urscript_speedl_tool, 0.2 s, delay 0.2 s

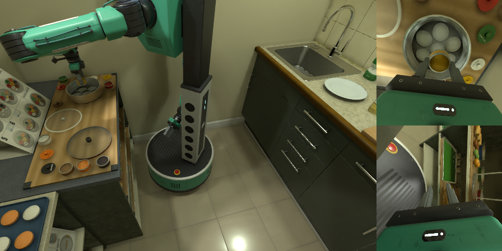R -139 1094 983, -55 55 -63, -47 -83 -31, 34. L -634 678 1048, 0 100 -1, -26 1 97, 53. Base. Camera 1613, 1 71 70, 100 -2 0

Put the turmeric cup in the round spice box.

speedl(in_tool([0.000, 0.000, 0.000, 0.00, 0.00, 0.00]), a=5) # right
rq_move(175) # right
speedl(in_tool([-0.002, -0.019, 0.113, 0.00, 0.00, 0.00]), a=5) # left
rq_move(168) # left
set_base([0.000, 0.000, 0.00])
